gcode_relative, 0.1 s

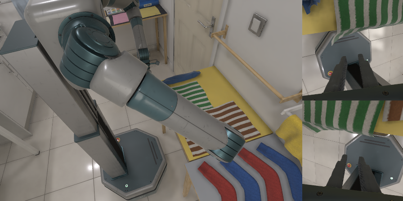R 266 -20 788, -9 37 -92, -5 -93 -37, 28. L 268 183 788, -10 -42 -90, 3 -91 42, 28. Base. Camera 132 -585 1641, 12 63 -77, 95 -30 -9

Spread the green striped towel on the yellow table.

T2 G91 G1 X-0.9 Y1.2 Z0.3
